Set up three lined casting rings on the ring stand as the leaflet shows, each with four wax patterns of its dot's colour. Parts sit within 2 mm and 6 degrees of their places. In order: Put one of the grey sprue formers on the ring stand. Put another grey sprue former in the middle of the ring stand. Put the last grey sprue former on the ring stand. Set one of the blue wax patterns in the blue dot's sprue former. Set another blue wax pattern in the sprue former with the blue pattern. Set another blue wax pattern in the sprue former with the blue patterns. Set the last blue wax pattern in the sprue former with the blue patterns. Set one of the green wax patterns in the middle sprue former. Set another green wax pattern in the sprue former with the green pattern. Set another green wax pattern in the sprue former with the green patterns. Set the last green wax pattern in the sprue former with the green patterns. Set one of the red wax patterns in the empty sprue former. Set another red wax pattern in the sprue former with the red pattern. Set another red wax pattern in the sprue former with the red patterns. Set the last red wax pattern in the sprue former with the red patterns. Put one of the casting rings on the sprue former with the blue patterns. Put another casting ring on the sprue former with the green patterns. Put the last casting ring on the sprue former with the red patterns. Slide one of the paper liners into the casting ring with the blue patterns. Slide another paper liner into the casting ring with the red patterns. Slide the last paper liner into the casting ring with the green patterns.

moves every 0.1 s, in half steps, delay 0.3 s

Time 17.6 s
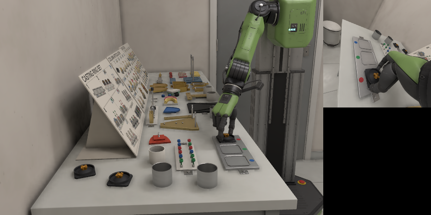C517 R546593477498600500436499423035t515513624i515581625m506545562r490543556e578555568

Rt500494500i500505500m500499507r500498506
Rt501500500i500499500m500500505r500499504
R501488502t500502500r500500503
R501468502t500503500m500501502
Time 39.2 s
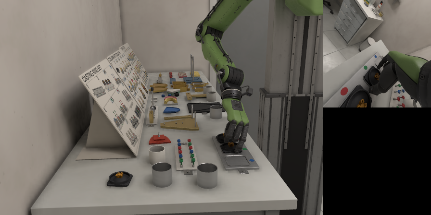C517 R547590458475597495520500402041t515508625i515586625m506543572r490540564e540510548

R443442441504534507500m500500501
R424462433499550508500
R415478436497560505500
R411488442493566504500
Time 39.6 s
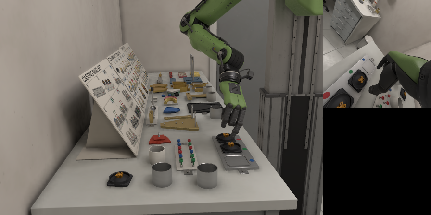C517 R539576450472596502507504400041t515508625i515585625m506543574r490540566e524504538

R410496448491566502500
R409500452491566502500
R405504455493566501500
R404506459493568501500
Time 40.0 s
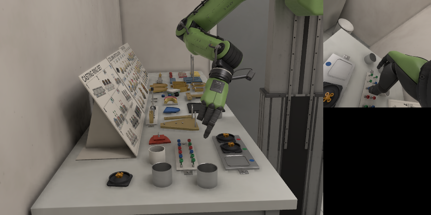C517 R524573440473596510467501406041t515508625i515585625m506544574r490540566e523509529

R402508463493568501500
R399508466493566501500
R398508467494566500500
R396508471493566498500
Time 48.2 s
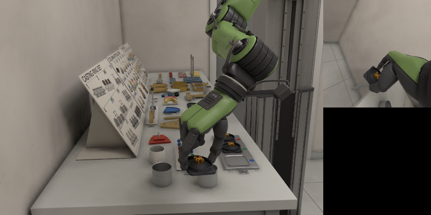C517 R511564376485598512414493449033t516514625i515578625m506545563r490543555e540505456

R500500500
hold
hold
R509500508499486504500
R520502517498470507500
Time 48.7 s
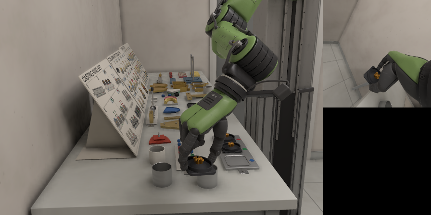C517 R511565376485598512414493449033t516514625i515578625m506545563r490543555e540505456

R528504529499454511500
R537504537500444513500t499509499
R543502543500438513500
R546502546501436510500
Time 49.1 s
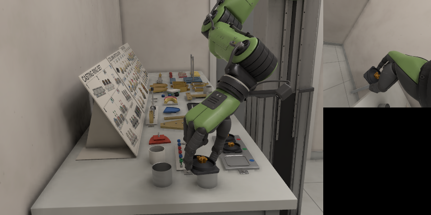C517 R514565378478597508427489433033t516514625i515578625m506545563r490543555e536506465

R549504550503436510500
R550504553507436508500
R552502559508436506500
R552504565510436505500
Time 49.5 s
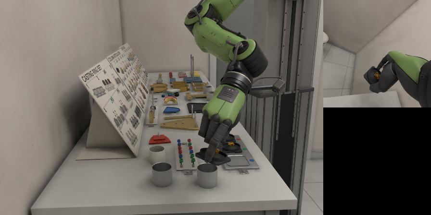C517 R523565388469595496466485407033t515514625i515578625m506545563r490543555e525499480

R552508572514438504500
R552510578516438503500
R550516587518442498500
R546524594519446494500
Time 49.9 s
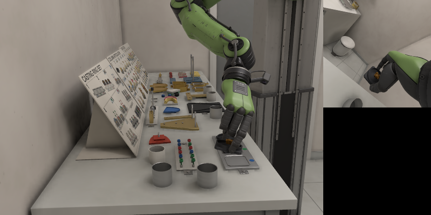C517 R534565400468594488513492401033t515514625i515578625m506545563r490543555e515486487

R537532597518460490500
R524540597514474485500
R513548594512490479500
R504554587508506479500t502509499
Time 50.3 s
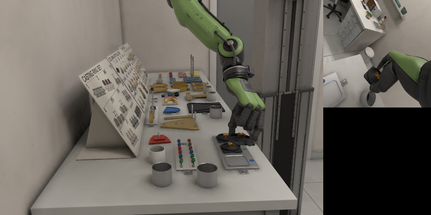C517 R544570419475596488549502413033t515514625i515578625m506545563r490543555e510475490

R500560559504528486500
R498564528502542493500
R500558508501538497500
R503546501502524499500
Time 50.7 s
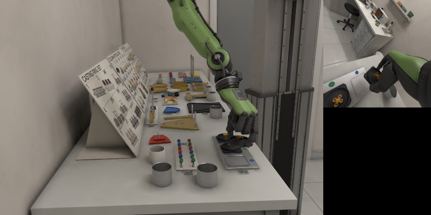C517 R546582437487599494546501411033t515514625i515578625m506545563r490543555e514482505

R502526499500512500500
hold
hold
hold
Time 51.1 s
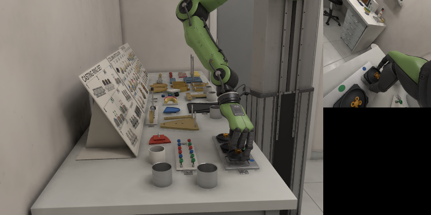C517 R547592438488599497527501404033t516514625i515578625m506545563r490543555e523494512

R497504499
R496510499
R496510501
R500508500
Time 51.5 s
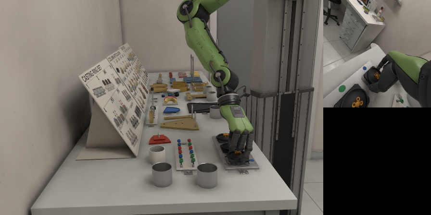C517 R546592438488599497527501404032t516514625i515578625m506545563r490543555e523494512

R503504501500500500500
R504502501
R504502501
R507502502
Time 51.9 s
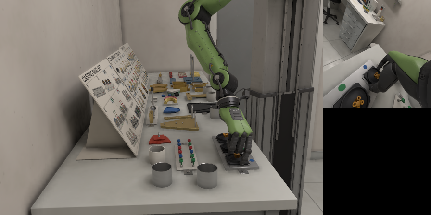C517 R546594438488599497527500404033t516514625i515578625m506545563r490543555e525496513

hold
hold
R501500502
R498500501
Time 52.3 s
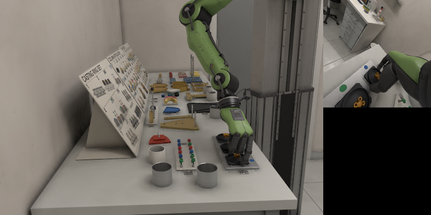C517 R546594438488599497527500404033t514514624i514578625m506545563r490543555e525496513

R498500501
hold
hold
Rt500505500i500495500
Rt499500500i499500500
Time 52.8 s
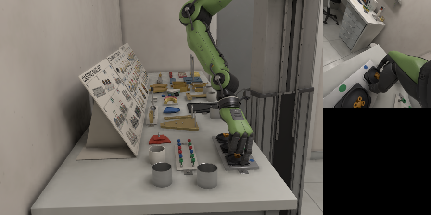C517 R546594438488599497527500404033t515514624i515578625m506545563r490543555e525496513

Rt500498500i500502500
Rt500497500i500503500
Rt501496500i501504500
Rt501493500i501508500m500499503r500499503
Ri500509500m500499506r500498506
Rt500497500i500508500r500497507
Ri500502500m500500506r500498506
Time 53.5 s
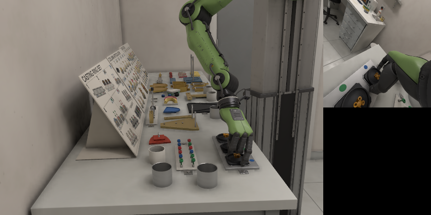C517 R546594438488599497527500404038t515510625i515581625m506545563r490543555e525496513

Rt500501500i500499500m500500506r500499505
R500486500
R499462498504498499500i500498500m500500503
R499444498508498500500
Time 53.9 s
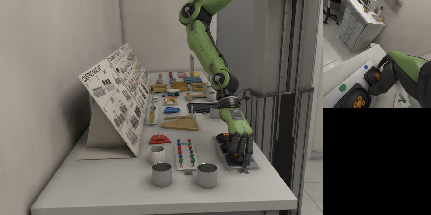C517 R546594438488599497527500404046t515506625i515590625m506544570r490540563e525496513

R499438498511500501500
R502452499508500500500
hold
hold
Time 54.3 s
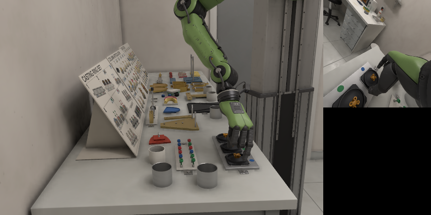C517 R546587438488599499528503404044t515506625i515587625m506543574r490540566e519489510

R501498502
hold
hold
B503500500
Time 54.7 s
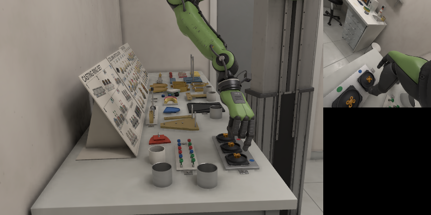C517 R546581438488599503527506404044t515506625i515587625m506543574r490540566e514482505

B511500500
B523500499
B535500499
B545500499
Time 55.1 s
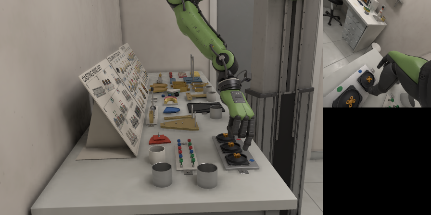C517 R546581438488599503528506404044t515506625i515587625m506543574r490540566e514482503

R502502493 B554500499
B560500498
B564500498
B566500498
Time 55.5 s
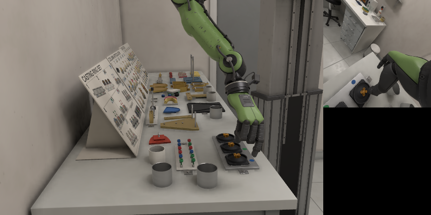C517 R551581422488599503527506404044t515506625i515587625m506543574r490540566e520482486

B566500498
B562500498
B556500499
B548500499
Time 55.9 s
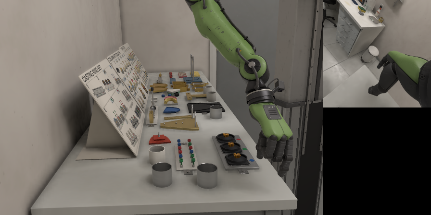C517 R559581396488599503527506404044t515506625i515587625m506543574r490540566e528482460

B538500499
B527500499
B516500500
B506500499
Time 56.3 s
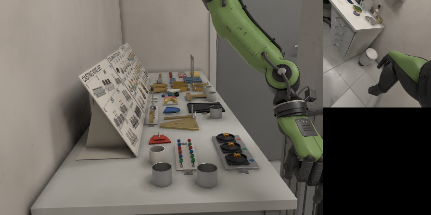C517 R565581374488599503527506404044t515506625i515587625m506543574r490540566e534482440

B500500493
B499500485
B499500475
B500500466
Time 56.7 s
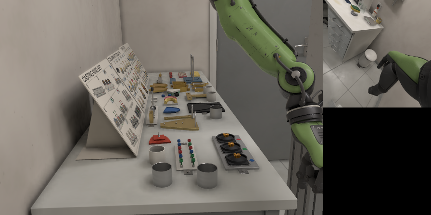C517 R567581369488599503526506404044t515506625i515587625m506543574r490540566e535482437

B500500458
B500500451
R499500503 B500500443
B500500437
